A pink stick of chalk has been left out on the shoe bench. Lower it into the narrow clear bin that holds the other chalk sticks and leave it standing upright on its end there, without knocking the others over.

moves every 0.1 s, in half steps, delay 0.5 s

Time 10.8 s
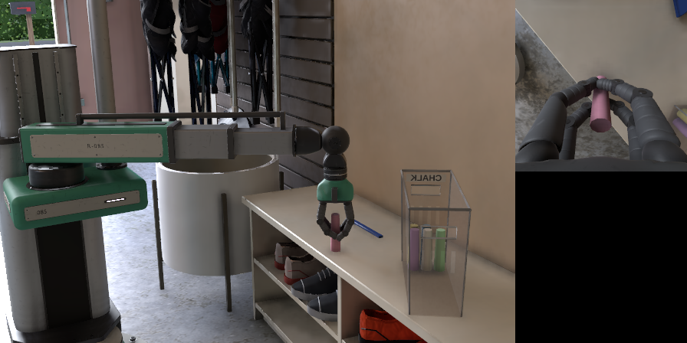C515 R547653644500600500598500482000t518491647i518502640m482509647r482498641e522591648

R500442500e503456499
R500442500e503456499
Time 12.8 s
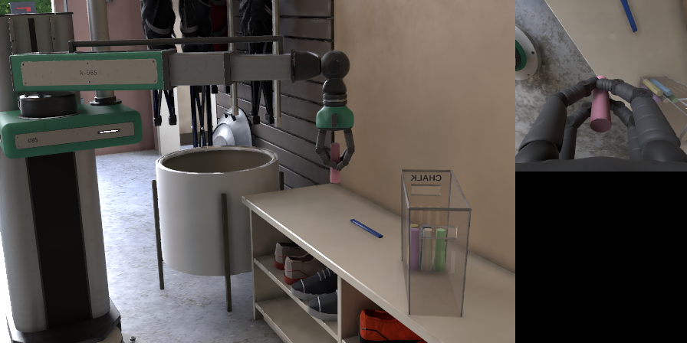C515 R547604644500600500598500482000t518491647i518501640m482509647r482498641e522543648

R500472500e503472499
R500486500e503486499
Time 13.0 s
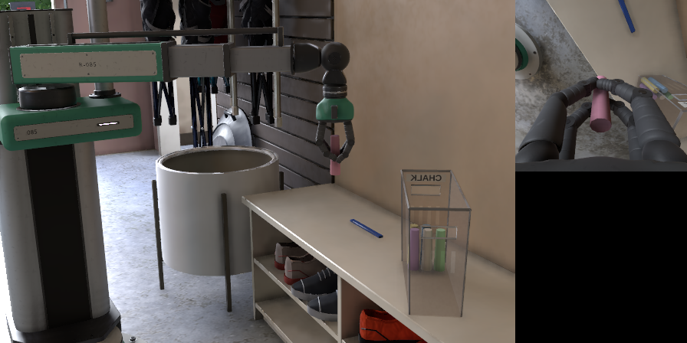C515 R547599644500600500598500482000t518491647i518501640m482509647r482498641e522538648

hold
hold
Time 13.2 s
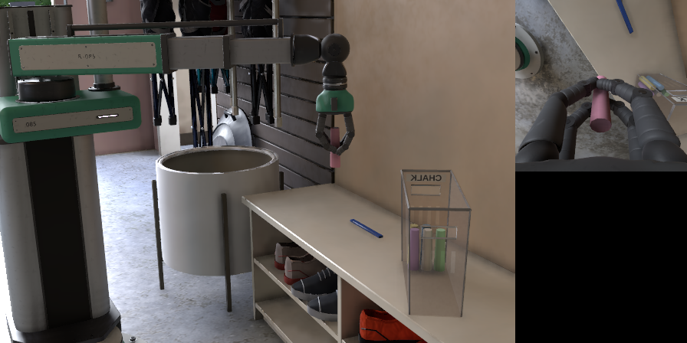C515 R547594644500600500598500482000t518491647i518501640m482509647r482498641e522533648

hold
hold
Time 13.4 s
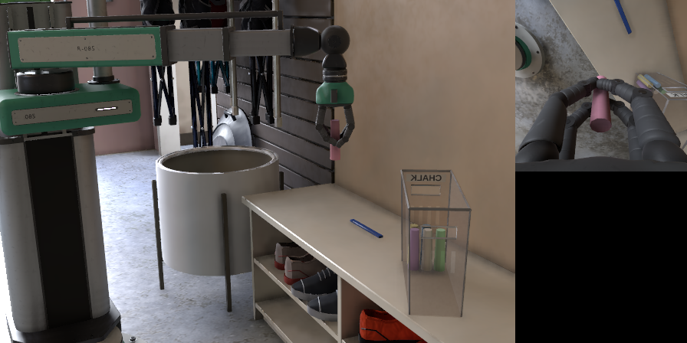C515 R547591644500600500598500482000t518491647i518501640m482509647r482498641e522529648

R511500485
R523500467
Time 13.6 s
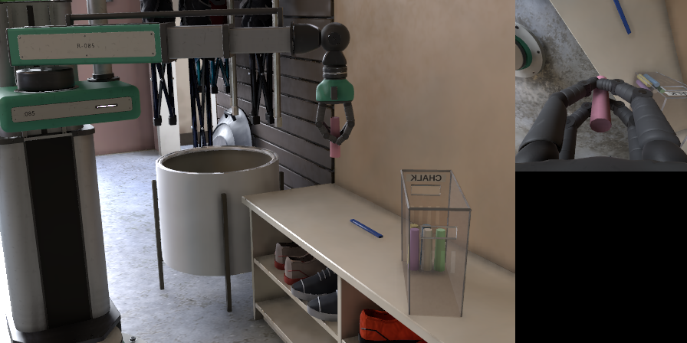C515 R547590644500600500598500482000t518491647i518501640m482509647r482498641e522529648

R540500447
R551500435
R559500421
R562500416
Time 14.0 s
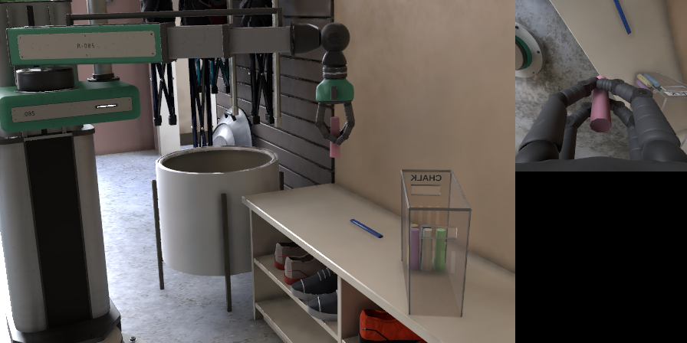C515 R547590644500600500598500482000t518491647i518501640m482509647r482498641e523529647

R563500414
R565500415
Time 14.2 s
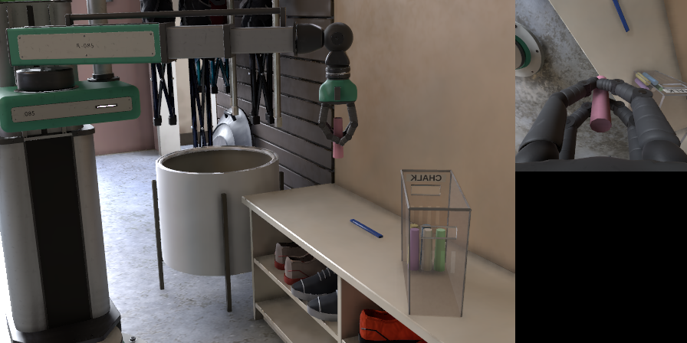C515 R550590639500600500598500482000t518491647i518501640m482509647r482498641e527529642

R564500412499500502500
R563500414
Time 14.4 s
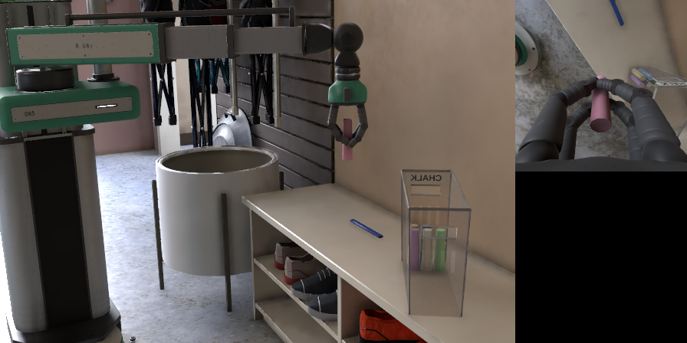C515 R557590631500600500598500482000t518491647i518501640m482509647r482498641e534529634

R563500414
R562500416
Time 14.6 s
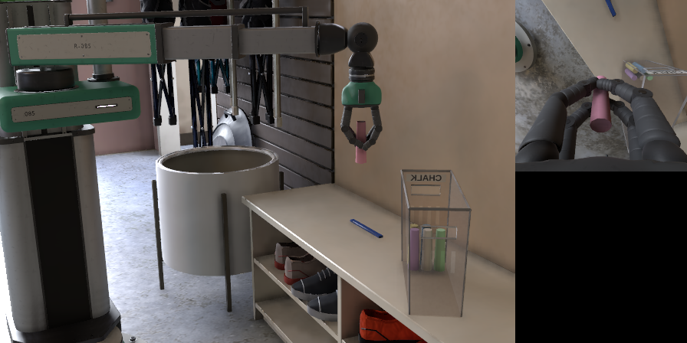C515 R564590622500600500598500482000t518491647i518501640m482509647r482498641e541529626

R556500426
R547500439
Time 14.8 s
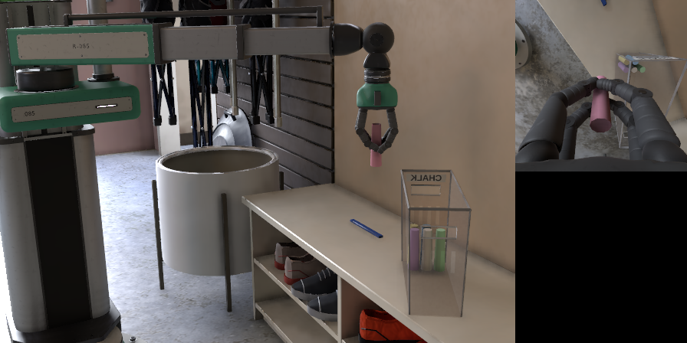C515 R571590612500600500598500482000t518491647i518501640m482509647r482498641e549529617

R532500456
R519500474
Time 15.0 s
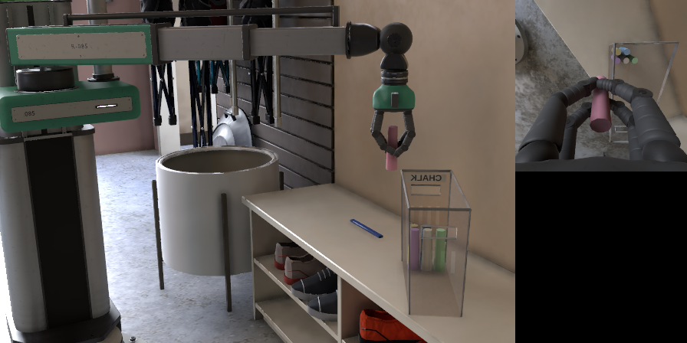C515 R578590603499600500598501482000t518491647i518501640m482509647r482498641e557529608

R509500489
hold
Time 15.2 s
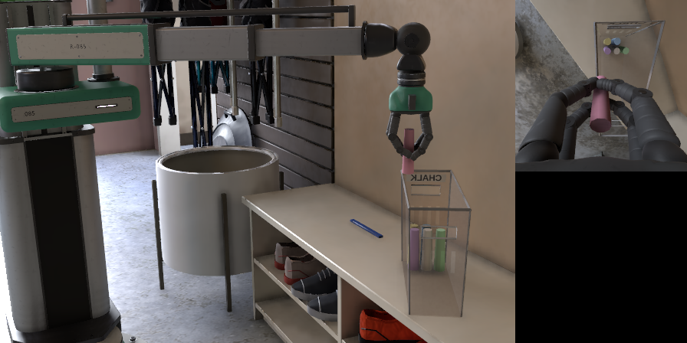C515 R585590594499600500598501482000t518491647i518501640m482509647r482498641e563529600

hold
hold
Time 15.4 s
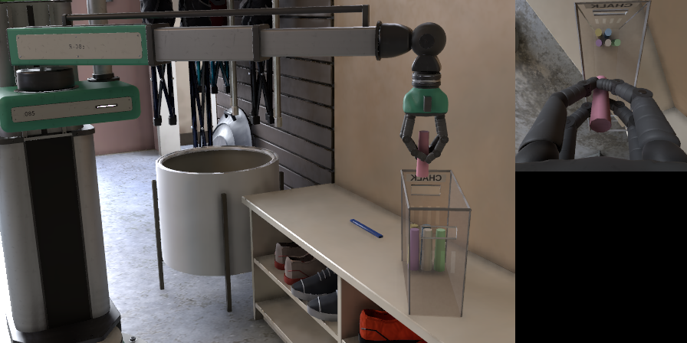C515 R590590587499600500598501482000t518491647i518501640m482509647r482498641e567529595

hold
hold
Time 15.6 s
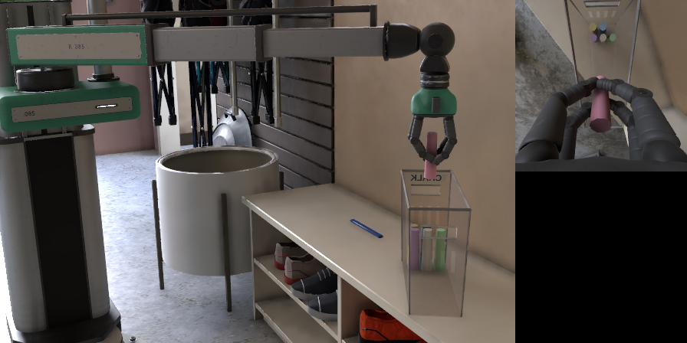C515 R591590585499600500598501482000t518491647i518501640m482509647r482498641e569529594

hold
hold
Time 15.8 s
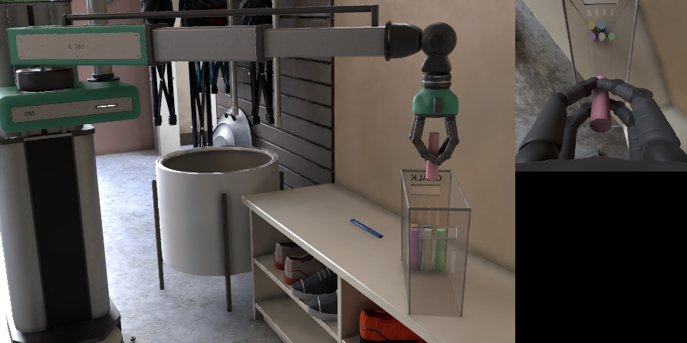C515 R591590585499600500598501482000t518491647i518501640m482509647r482498641e568529594

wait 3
R500504500
R500512500e498512499
R500522500e498522499
R500532500e498532499
R500540500e498538499
R500548500e498542499
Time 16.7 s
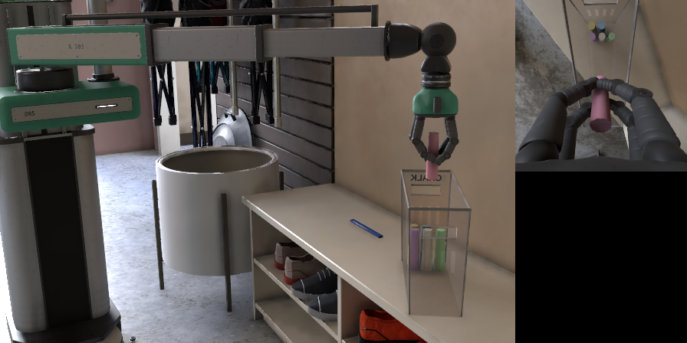C515 R591590585499600500598501482000t518491647i518501640m482509647r482498641e568529594

R500556500e498544499
R500558500e498544499
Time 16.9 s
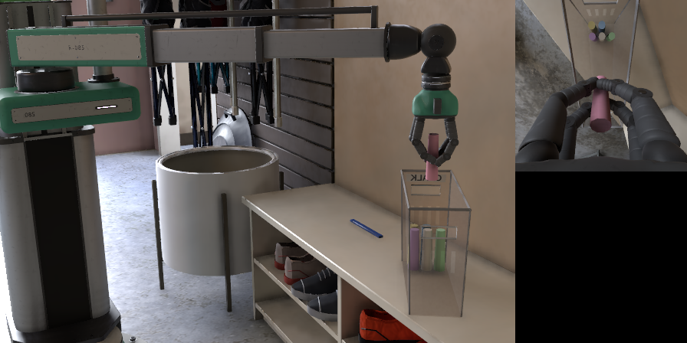C515 R591592585499600500598501482000t518491647i518501640m482509647r482498641e568531594

R500554500e498544499
R500556500e498544499
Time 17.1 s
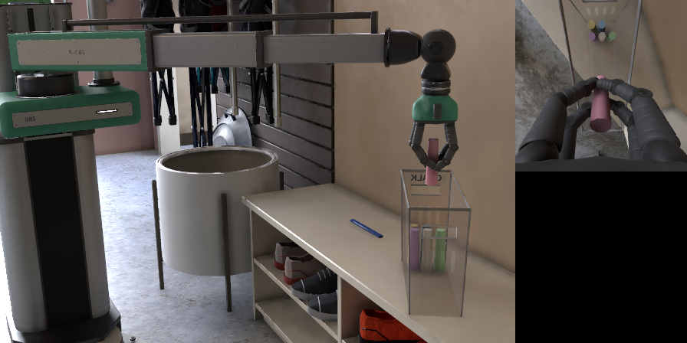C515 R591596585499600500598501482000t518491647i518501640m482509647r482498641e568536594

R500556500e498542499
R500558500e498544499
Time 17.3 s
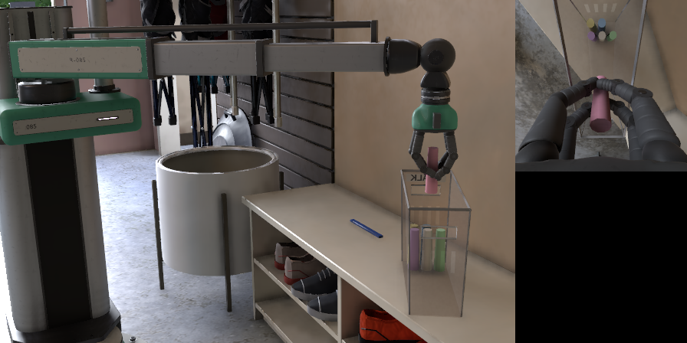C515 R591601585499600500598501482000t518491647i518501640m482509647r482498641e568541594

R500558500e498544499
R500558500e498544499
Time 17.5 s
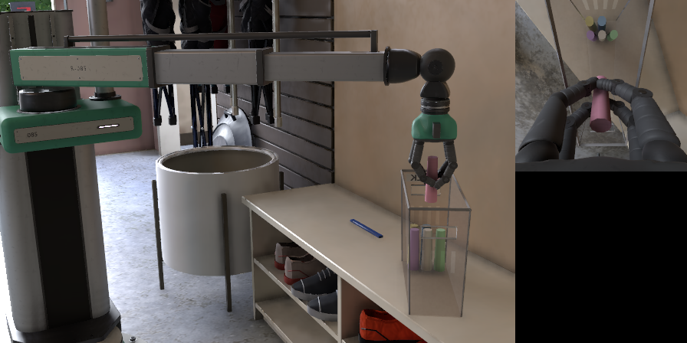C515 R591606585499600500598501482000t518491647i518501640m482509647r482498641e568546594

R500558500e498544499
R500556500e498544499
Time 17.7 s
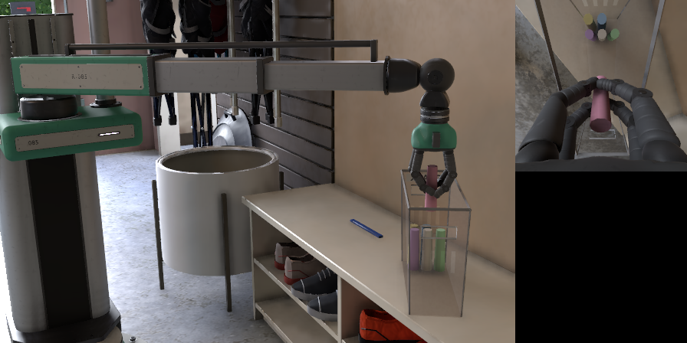C515 R591611585499600500598501482000t518491647i518501640m482509647r482498641e568551594

R500556500e498544499
R500556500e498544499
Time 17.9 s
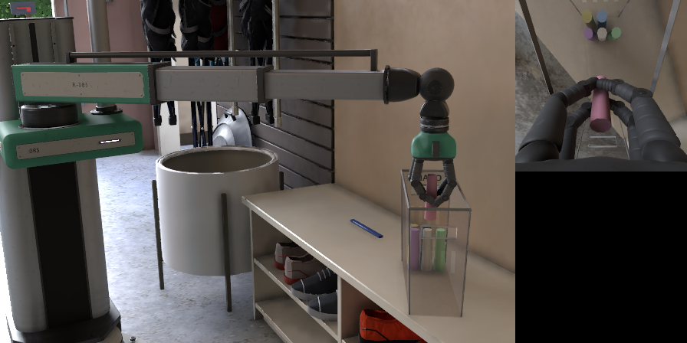C515 R591616585499600500598501482000t518491647i518501640m482509647r482498641e568556594

R500556500e498544499
R500558500e498542499
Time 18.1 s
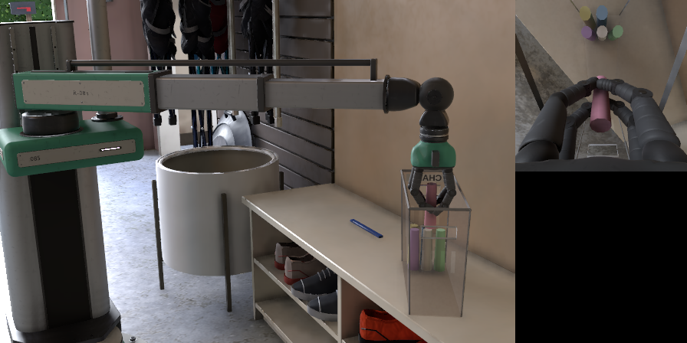C515 R591621585499600500598501482000t518491647i518501640m482509647r482498641e568561594

R500556500e498544499
R500556500e498542499
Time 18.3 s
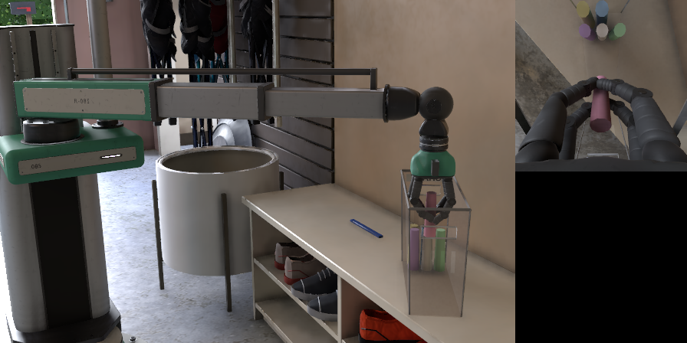C515 R591626585499600500598501482000t518491647i518501640m482509647r482498641e568566594

R500556500e498544499
R500556500e498542499
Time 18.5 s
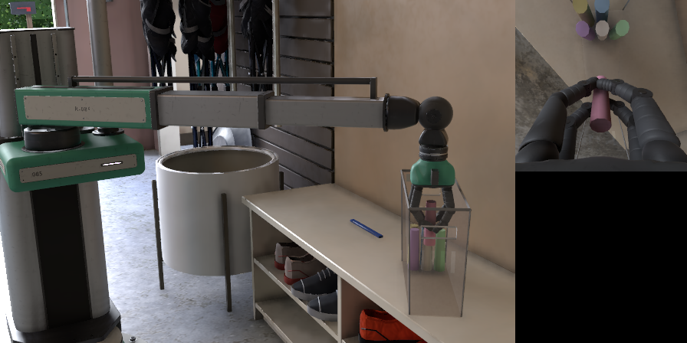C515 R591631585499600500598501482000t518491647i518501640m482509647r482498641e568571594

R500554500e500542500
R500548500e500544500
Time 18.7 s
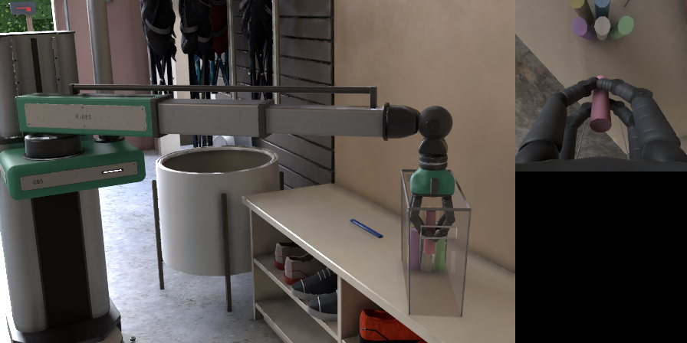C515 R591636585499600500598501482000t518491647i518501640m482509647r482498641e568576594

R500538500e500538500
R500524500e500524500
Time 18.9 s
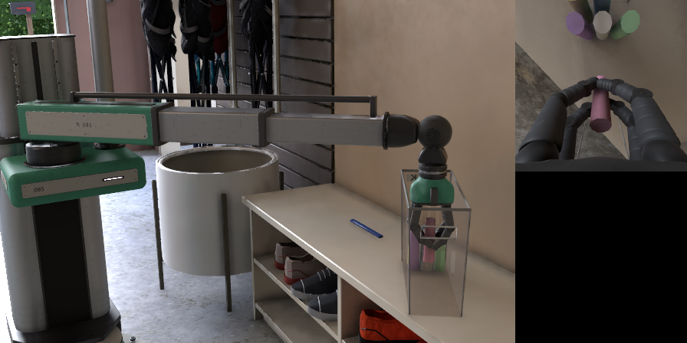C515 R591641585499600500598501482000t518491647i518501640m482509647r482498641e568581594

R500510500e498510499
hold
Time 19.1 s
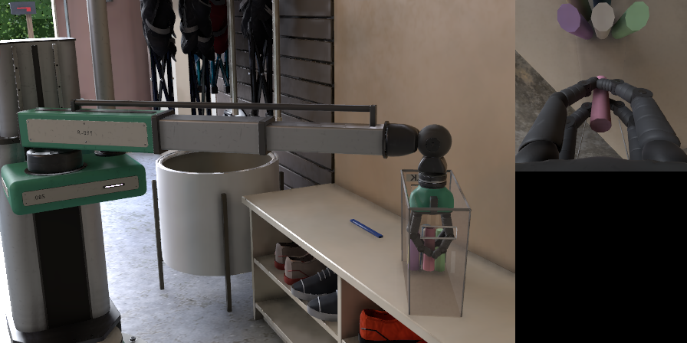C515 R591646585499600500598501482000t518491647i518501640m482509647r482498641e568586594

hold
Rt500501499i500496499m500499500r500501500
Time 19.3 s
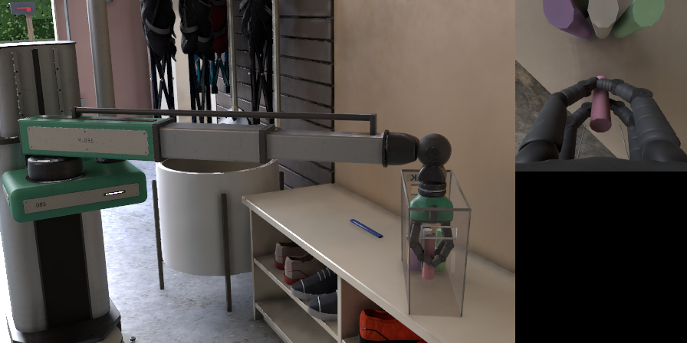C515 R591651585499600500598501482000t518491647i518501640m482509647r482498641e568590594

Rt500501500i500503504r500496504
hold
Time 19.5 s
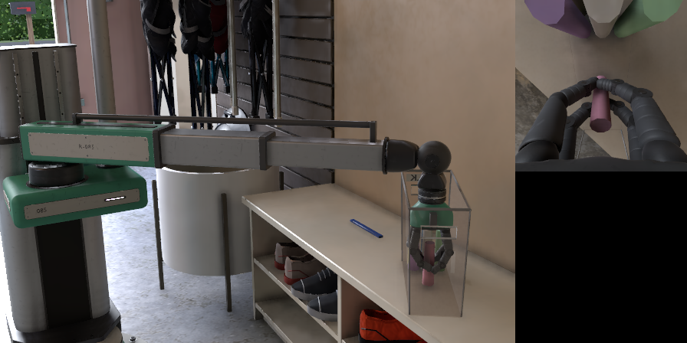C515 R591653585499600500598501482000t518491647i518501640m482509647r482498641e568592594

Rt500504499i500504504r500495504
Rt500503499i500504504r500496503
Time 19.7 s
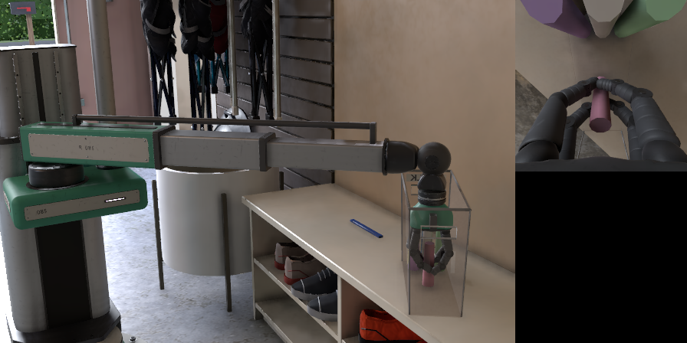C515 R591653585499600500598501482000t518491647i518501640m482509647r482498641e568592594

Rt500502499i500504503r500495504
Rm500499500r500498502
Rr500500499
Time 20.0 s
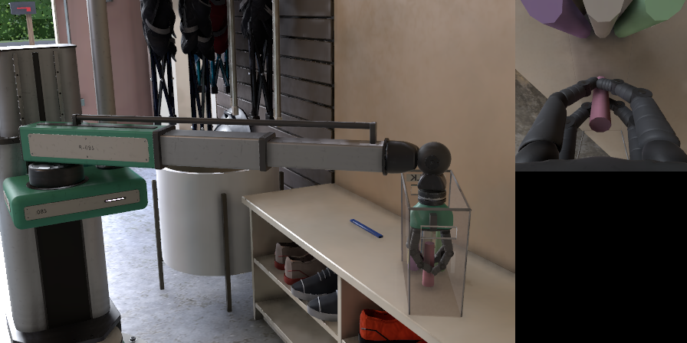C515 R591653585499600500598501482000t518490647i518503642m482510647r482496643e568592594

Rr500502498
hold
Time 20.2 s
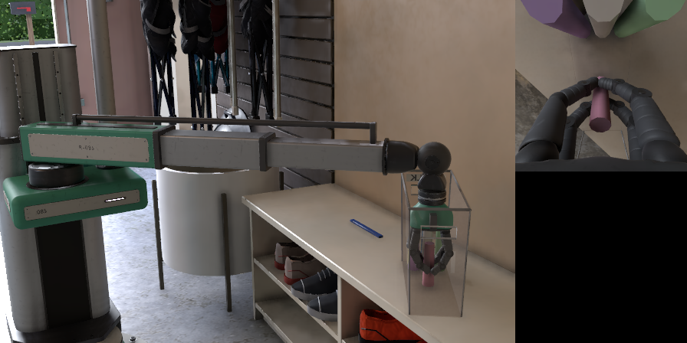C515 R591653585499600500598501482000t518491647i518505644m482509647r482494646e568592594

hold
R500498500
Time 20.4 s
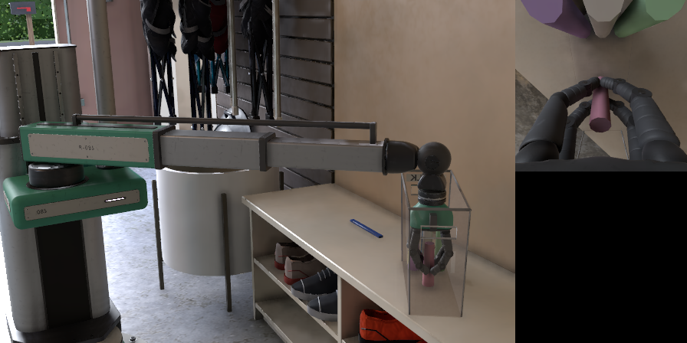C515 R591653585499600500598501482000t518492646i518508647m482508647r482492647e568592594

R500496500
R500494500
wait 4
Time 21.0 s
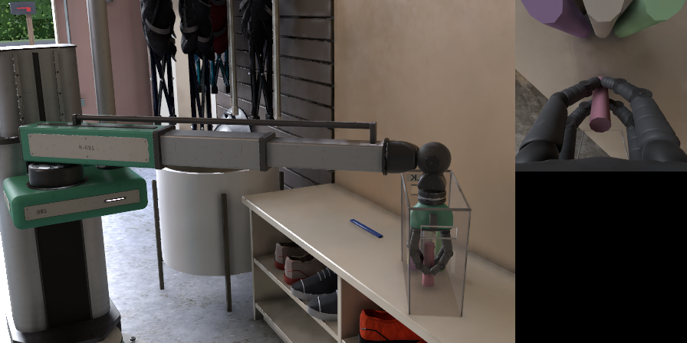C515 R591653585499600500598501482000t518492646i518508647m482508647r482492646e568591594

hold
hold
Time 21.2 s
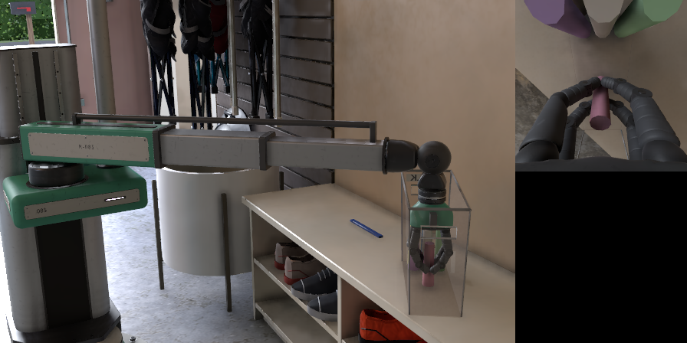C515 R591652585499600500598501482000t518492646i518508647m482508647r482492646e568591594

hold
hold
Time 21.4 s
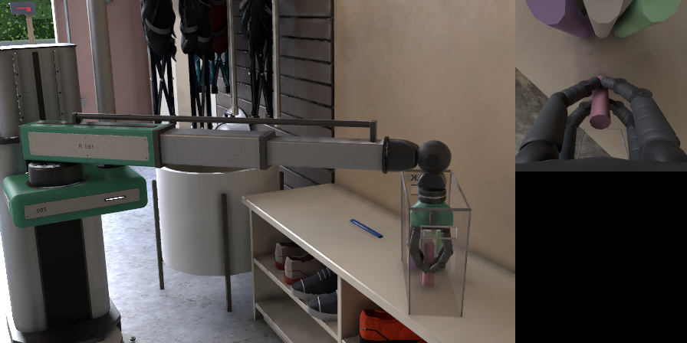C515 R591652585499600500598501482000t518492646i518508647m482508647r482492646e568591594

hold
R500494500
R500484500e498484499
R500472500e498472499
R500462500e498464499
R500454500e498458499
R500446500e500456500
R500442500e500456500
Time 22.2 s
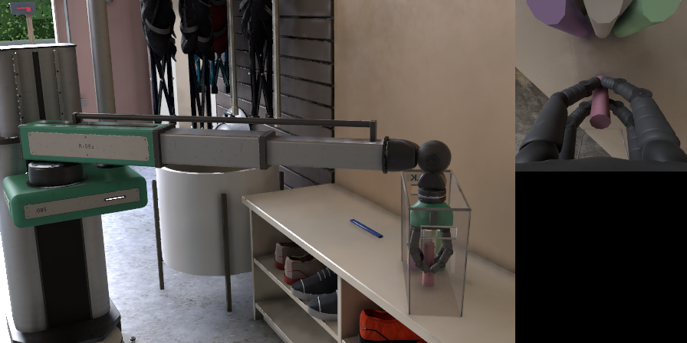C515 R591651585499600500598501482000t518492646i518508647m482508647r482492646e568589594

R500444500e500456500
R500444500e498458499
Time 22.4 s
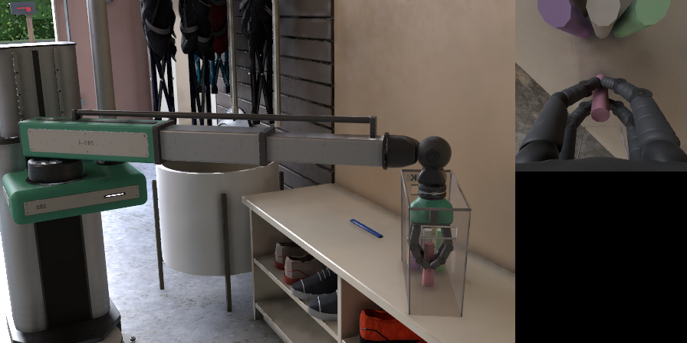C515 R591648585499600500598501482000t518492646i518508647m482508647r482492646e568585594

R500444500e498456499
R500444500e498458499
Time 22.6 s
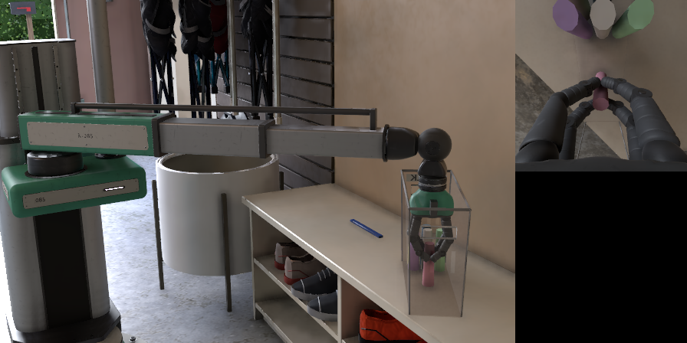C515 R591643585499600500598501482000t518492646i518508647m482508647r482492646e568580594

R500442500e500456500
R500442500e500458500
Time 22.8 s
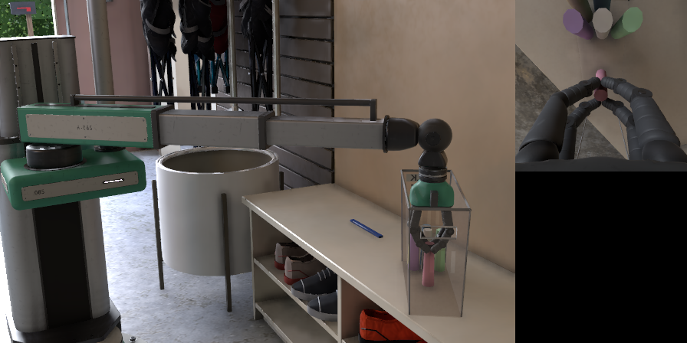C515 R591638585499600500598501482000t518492646i518508647m482508647r482492646e568575594

R500444500e500456500
R500444500e498456499
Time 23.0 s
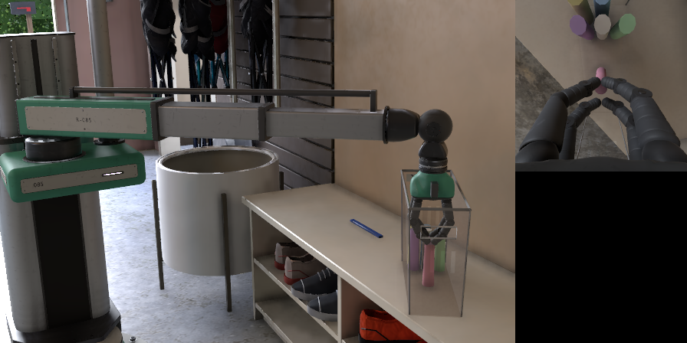C515 R591633585499600500598501482000t518492646i518508647m482508647r482492646e568570594

R500442500e498456499
R500442500e498456499
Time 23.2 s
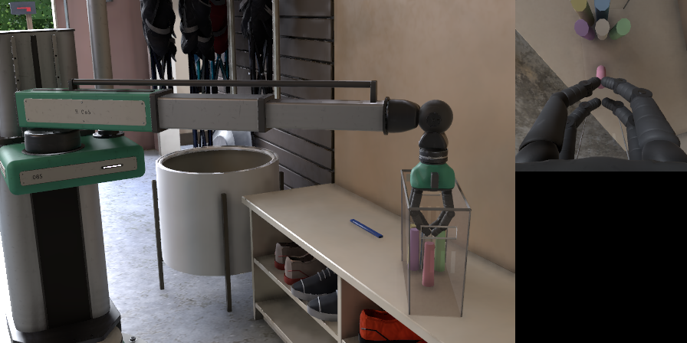C515 R591628585499600500598501482000t518492646i518508647m482508647r482492646e568565594

R500442500e500456500
R500444500e500456500
